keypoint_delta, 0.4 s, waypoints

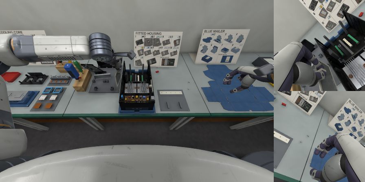R 430 335 267, 1 100 1, 9 -1 100, 33, tips 15 23 124, 24 71 126, 7 71 125, -10 40 66, -21 39 59. L -100 365 404, -4 100 1, -12 1 -99, 0, tips 15 -39 125, 16 -56 126, 6 -45 66, -10 -42 59, -22 -41 53. Base. Head 0 54. Camera 613, 0 81 58, 100 0 0

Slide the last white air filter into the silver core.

R500500499500500501500500501t500500500i500500500m500500500r500501499l500500500 L523512490501500496496500496t501493498i501508498m500500500r501500500l500500500 B500499500 E500500
